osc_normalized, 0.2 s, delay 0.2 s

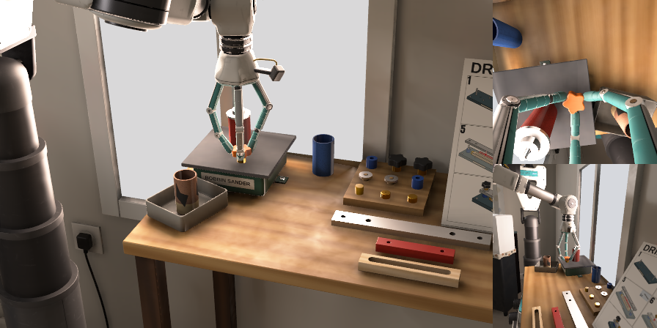R 371 210 90, 0 0 -100, -55 -84 0, 29, tips 0 -21 199, 18 11 199, -17 11 199. Camera 969 -990 777, -39 79 -47, 91 42 -3

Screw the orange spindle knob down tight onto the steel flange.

[-0.003, 0.007, 0.230, 0.002, -0.001, 0.093, 0.84, 0.000, 0.000, 0.000, 0.000, 0.000, 0.000, 0.000, 0.000, 0.000]
